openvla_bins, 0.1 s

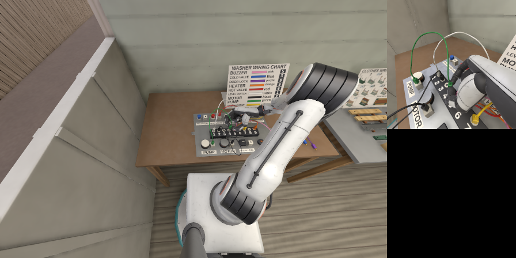R 234 -7 828, -47 78 42, -66 -63 42, 0, tips 24 51 154, 26 81 157, 9 65 88, -14 62 79, -31 60 71. Base. Head 0 56. Camera 751, 0 -55 -83

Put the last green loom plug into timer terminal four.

127 130 131 133 125 130 1 128 128 128 128 128 128 128 128 128 128 128 128 128 128 128 128 128 128 128 128
